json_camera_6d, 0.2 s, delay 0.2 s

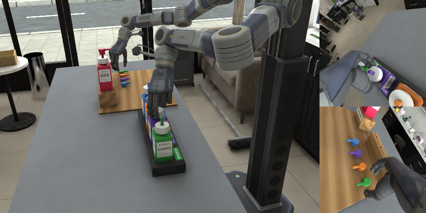R -210 -215 1653, 3 89 46, -53 41 -74, 53, tips 15 13 124, 24 81 125, 6 81 125, -10 40 66, -22 39 59. L -9 12 1000, 3 89 46, 24 -45 86, 48, tips 15 -15 124, 24 -78 126, 6 -78 126, -10 -40 66, -21 -39 60. Base. Camera 627, -3 -88 -46
{"right": {"position": [-0.210, -0.215, 1.653], "rotation": [0.845, 0.223, -0.486, -0.534, 0.407, -0.741], "gripper": 0.053, "thumb": [0.015, 0.013, 0.124], "index": [0.024, 0.081, 0.125], "middle": [0.006, 0.081, 0.125], "ring": [-0.010, 0.040, 0.066], "little": [-0.022, 0.039, 0.059]}, "left": {"position": [-0.009, 0.012, 1.000], "rotation": [-0.971, -0.085, 0.225, 0.238, -0.455, 0.858], "gripper": 0.048, "thumb": [0.015, -0.015, 0.124], "index": [0.024, -0.078, 0.126], "middle": [0.006, -0.078, 0.126], "ring": [-0.010, -0.040, 0.066], "little": [-0.021, -0.039, 0.060]}, "base": [0.000, 0.000, 0.000]}

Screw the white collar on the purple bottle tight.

{"right": {"position": [-0.210, -0.216, 1.652], "rotation": [0.845, 0.223, -0.486, -0.533, 0.407, -0.742], "gripper": 0.053, "thumb": [0.015, 0.013, 0.124], "index": [0.024, 0.080, 0.125], "middle": [0.006, 0.081, 0.125], "ring": [-0.010, 0.040, 0.066], "little": [-0.021, 0.039, 0.059]}, "left": {"position": [-0.008, 0.012, 0.999], "rotation": [-0.972, -0.083, 0.220, 0.233, -0.455, 0.860], "gripper": 0.048, "thumb": [0.015, -0.015, 0.124], "index": [0.024, -0.079, 0.126], "middle": [0.006, -0.078, 0.126], "ring": [-0.010, -0.041, 0.065], "little": [-0.021, -0.039, 0.059]}, "base": [0.000, 0.000, 0.000]}
